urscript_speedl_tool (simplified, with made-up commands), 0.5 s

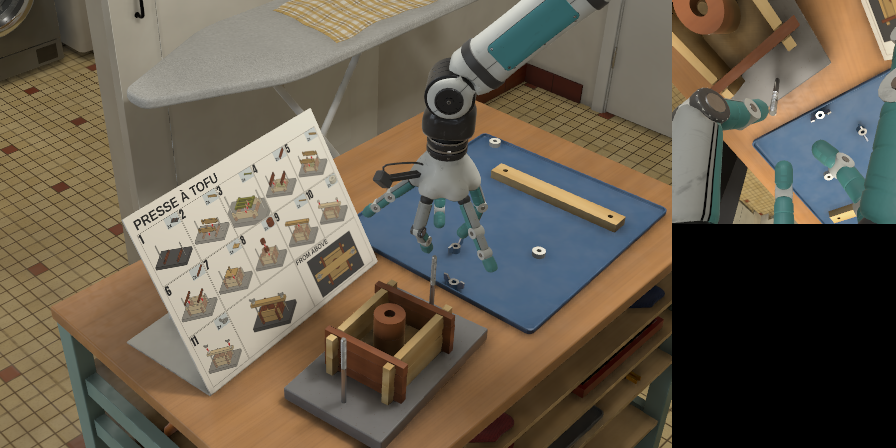R 156 903 1222, 0 100 0, 62 1 79, 55, tips 0 -35 146, 112 -37 130, 21 29 146, -21 29 146, -111 -36 131. Base. Camera 1086, 0 59 81, 100 1 0

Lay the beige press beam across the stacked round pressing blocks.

speedl(in_tool([0.007, 0.275, 0.063, 0.01, 0.01, 0.06]), a=5)
rq_move(167)
set_thumb([0.000, 0.000, 0.000])
set_index([0.000, 0.000, 0.000])
set_middle([0.000, 0.000, 0.000])
set_ring([0.000, 0.000, 0.000])
set_little([-0.002, 0.000, -0.003])
set_base([0.000, 0.000, 0.000])
